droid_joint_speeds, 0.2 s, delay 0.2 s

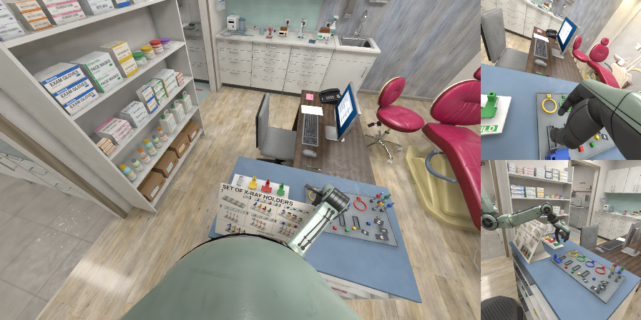R joints 46 12 100 7 -77 2, 508 -372 154, 6 12 -99, 71 -70 -4, 18, tips 20 30 148, 21 81 150, 7 53 90, -13 48 79. Torso joints 818. Base. Camera 106 3 944, 64 2 -77, 3 -100 0

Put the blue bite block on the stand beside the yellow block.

[0.44, 0.07, -0.48, 0.76, -0.18, -1.31, 0.84, 0.000, 0.000, 0.000, 0.000, 0.000, 0.000, 0.000, 0.000, 0.000, 0.000, 0.000, 0.000, 0.000, 0.000, 0.000, 0.00]
